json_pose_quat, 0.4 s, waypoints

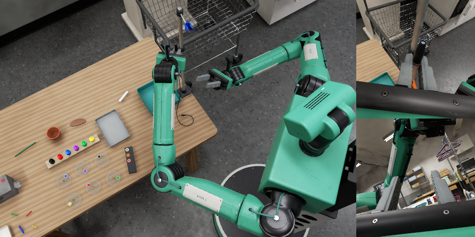R 487 -210 425, 49 69 53, 87 -40 -28, 50. L 627 -258 505, 16 -84 -52, -98 -18 -1, 11. Camera 268 471 1628, 19 -37 -91, -92 -38 -4
{"right": {"position": [0.487, -0.210, 0.425], "rotation": [0.526, -0.462, -0.145, -0.699], "gripper": 0.050}, "left": {"position": [0.627, -0.258, 0.505], "rotation": [0.312, 0.669, -0.559, 0.378], "gripper": 0.011}}

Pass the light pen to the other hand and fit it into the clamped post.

{"right": {"position": [0.487, -0.209, 0.426], "rotation": [0.526, -0.463, -0.146, -0.699]}, "left": {"position": [0.628, -0.259, 0.481], "rotation": [0.312, 0.669, -0.558, 0.379], "gripper": 0.000}}
